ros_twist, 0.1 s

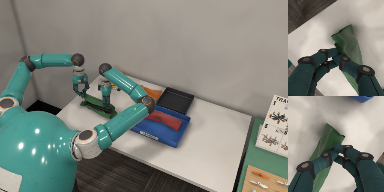R 475 -99 106, -1 -1 -100, -91 -42 1, 0, tips 0 -5 145, 12 4 147, -12 2 146. L 484 80 108, 0 0 -100, 83 -56 0, 0, tips 0 3 144, 12 -5 147, -12 0 145. Base. Camera -546 -745 1163, 71 29 -64, 42 -91 5

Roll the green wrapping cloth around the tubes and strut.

right_twist: {linear: {x: 0.060, y: 0.004, z: 0.035}, angular: {x: 0.00, y: 0.00, z: -0.24}}
right_gripper: {position: 0.000}
right_thumb: {thumb_x: 0.000, thumb_y: 0.000, thumb_z: 0.000}
right_index: {index_x: 0.000, index_y: 0.000, index_z: 0.000}
right_middle: {middle_x: 0.000, middle_y: 0.000, middle_z: 0.000}
left_twist: {linear: {x: 0.062, y: 0.002, z: 0.034}, angular: {x: -0.01, y: 0.00, z: 0.36}}
left_gripper: {position: 0.000}
left_thumb: {thumb_x: 0.000, thumb_y: 0.000, thumb_z: 0.000}
left_index: {index_x: 0.000, index_y: 0.000, index_z: 0.000}
left_middle: {middle_x: 0.000, middle_y: 0.000, middle_z: 0.000}
cmd_vel: {linear: {x: 0.000, y: 0.000}, angular: {z: 0.00}}
